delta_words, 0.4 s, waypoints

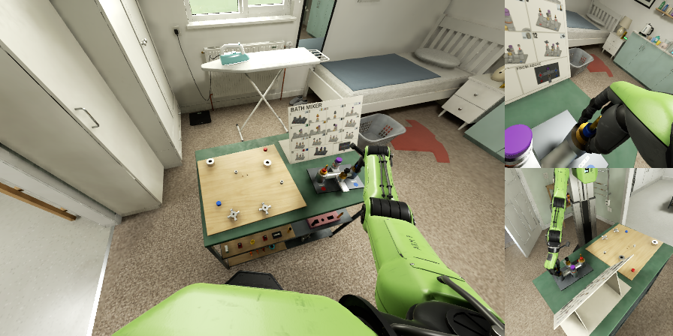R 512 649 499, -7 99 10, 82 0 57, 8, tips 2 29 125, 27 59 126, 7 45 69, -10 41 62. Base. Camera 734, 0 80 60, 100 0 0

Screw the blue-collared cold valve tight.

R right 0 tipaway 0 close 8t512511498i494491496m500500499r500500500 B500500500
